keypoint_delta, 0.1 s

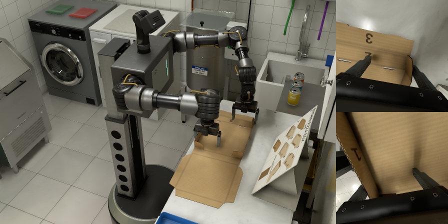R 160 1277 1384, 3 100 -1, 92 -3 -40, 109. L 374 1258 1535, 1 100 -1, 92 -1 -40, 110. Base. Camera 1290, -2 61 79, 100 3 0

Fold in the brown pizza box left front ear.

R505510497486494505494505501 L479505506495500502503499499 B500500500
